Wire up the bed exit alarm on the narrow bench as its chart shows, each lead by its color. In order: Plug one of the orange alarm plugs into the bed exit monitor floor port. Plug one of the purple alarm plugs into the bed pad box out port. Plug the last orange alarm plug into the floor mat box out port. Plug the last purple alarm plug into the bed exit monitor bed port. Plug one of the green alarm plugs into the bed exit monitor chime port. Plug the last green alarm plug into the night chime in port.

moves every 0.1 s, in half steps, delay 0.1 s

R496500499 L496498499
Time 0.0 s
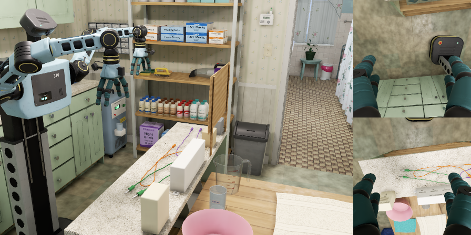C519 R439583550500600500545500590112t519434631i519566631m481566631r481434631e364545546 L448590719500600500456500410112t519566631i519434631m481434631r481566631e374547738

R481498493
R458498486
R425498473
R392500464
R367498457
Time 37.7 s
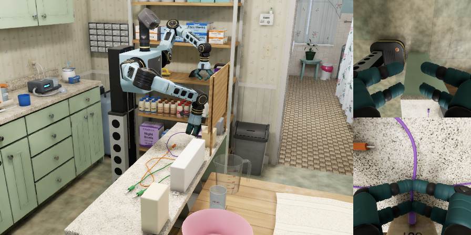C519 R521664651485599505534501594000t519496609i519506609m481506608r481494608e462581624 L545623801500600500594500466022t519519609i519481609m481481609r481519609e493539849

R523498490501500498500
R516500493
R505498498
R497498501
R495498502
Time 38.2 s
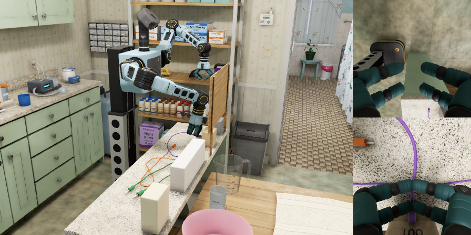C519 R522664650486599505533500594000t519496609i519506609m481506608r481494608e463581624 L545623801500600500594500466022t519519609i519481609m481481609r481519609e493539849

hold
hold
R497498501
Rt500514487i500480480m500482481r500518481
Rt500511490i500483485m500485486r500515486
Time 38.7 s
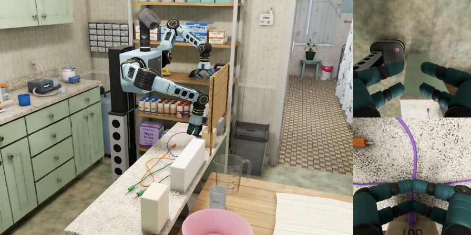C519 R522664650486599505534500594000t519496609i519506609m481506608r481494608e462581624 L545623801500600500594500466022t519519609i519481609m481481609r481519609e492539849

Rt500509493i500487489m500489490r500512490
Rt500507494i500489491m500491492r500510492
hold
R497498503
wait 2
Rt500509493i500486489m500488490r500512490
Rt500511491i500485486m500486488r500514488
Rt500512489i500483483m500485485r500516485
Rt500510491i500485486m500487487r500514487
Rt500500496i500495493m500496494r500504494
Rt500489500i500508499m500509500r500492500
Rt500487500i500512500m500513501r500487501
Rt500487501i500513502m500515502r500486502
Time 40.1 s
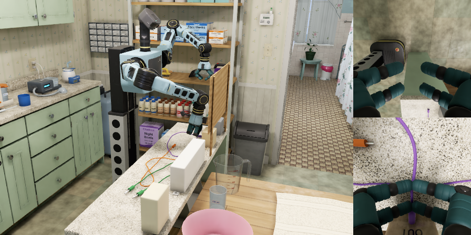C519 R522664651486599505534500594000t519493608i519507607m481507607r481493607e462581624 L545623801500600500594500466022t519519609i519481609m481481609r481519609e492539849

R498500499t500493501m500509502r500491502
Ri500504500m500503500r500497500
Ri500501500
R497486503
R493462508e494478500
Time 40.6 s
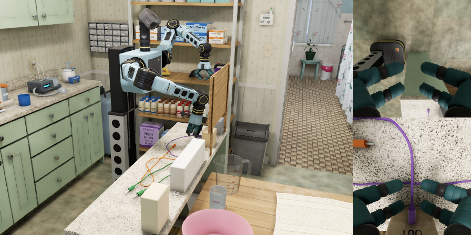C519 R522664651486599505534500594022t519481609i519519609m481519609r481481609e462581624 L545623801500600500594500466022t519519609i519481609m481481609r481519609e492539849

R499442530499498497500e497472501 Le504498500
R507434565498496493500e512472507
R521446600495494490500e541474520
R534472627495494485500e563484531
R543500639495494485500e583492545
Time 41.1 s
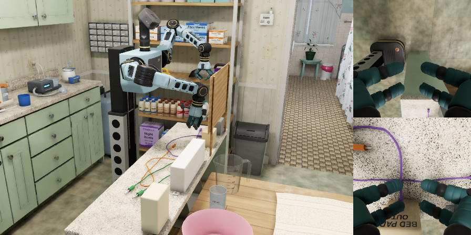C519 R523654659489599504532500595022t519481609i519519609m481519609r481481609e463576624 L545623801500600500594500466022t519519609i519481609m481481609r481519609e493539849

R546524642498494484500e595504558
R541548632499494487500
R531566613500494489500
R522572586
R514566557
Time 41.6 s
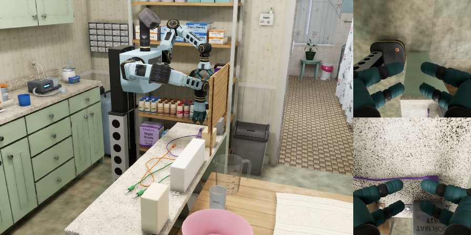C519 R531659685498600500528501596022t519481609i519519609m481519609r481481609e481577635 L545623801500600500594500466022t519519609i519481609m481481609r481519609e492539849

R509548533
hold
hold
R497504501499500497500
hold
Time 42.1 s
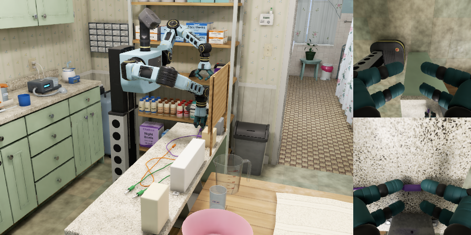C519 R534668693499600500527500596022t519481609i519519609m481519609r481481609e487582641 L545623801500600500594500466022t519519609i519481609m481481609r481519609e492539849

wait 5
R499500497
hold
hold
hold
R498514499
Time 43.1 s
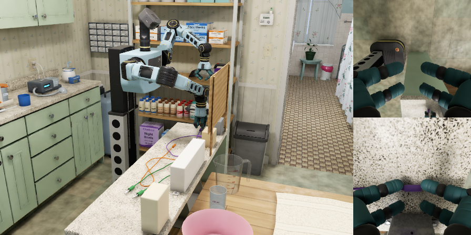C519 R534668693500600500527500596022t519481609i519519609m481519609r481481609e487582641 L545623801500600500594500466022t519519609i519481609m481481609r481519609e492539849

R494526500
R477530504500494500500
R458522507500488500500
R441512514502482501500
R431504516500480500500
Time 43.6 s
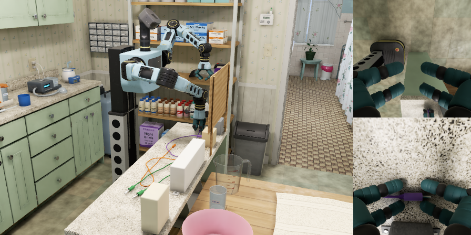C519 R531673693500600499525501597022t519481609i519519609m481519609r481481609e487584641 L546623801500600500594500466022t519519609i519481609m481481609r481519609e492539849

R426500519500478500500e487492484
R426500519500478500500e486488486
R429500517502478501500
R431500516502480501500
R441500514502484501500
